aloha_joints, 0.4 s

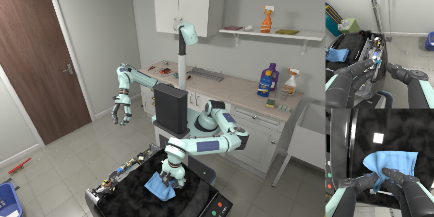R joints -45 -65 92 76 32 125 10, -543 -333 1041, 0 15 -99, -12 98 14, 1, tips 0 -12 175, 15 13 177, -15 10 177. L joints -51 -47 82 114 57 78 17, -497 140 1189, -55 -28 -79, -28 95 -15, 30, tips 0 27 176, 15 -25 178, -15 -26 178. Torso joints 541. Camera -961 -733 1869, 59 60 -54, 69 -73 -6
[-0.898, -0.814, 1.431, 1.983, 0.995, 1.355, 0.295, 0.20, 0.000, 0.027, 0.176, 0.015, -0.025, 0.178, -0.015, -0.026, 0.178, -0.793, -1.138, 1.603, 1.329, 0.560, 2.174, 0.168, 0.00, 0.000, -0.012, 0.175, 0.015, 0.013, 0.177, -0.015, 0.010, 0.177, 0.541]

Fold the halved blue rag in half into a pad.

[-0.898, -0.813, 1.431, 1.984, 0.995, 1.355, 0.295, 0.20, 0.000, 0.027, 0.177, 0.015, -0.025, 0.178, -0.015, -0.025, 0.178, -0.647, -1.083, 1.742, 1.338, 0.572, 2.221, 0.045, 0.00, 0.000, -0.004, 0.172, 0.015, 0.005, 0.174, -0.015, 0.006, 0.175, 0.541]
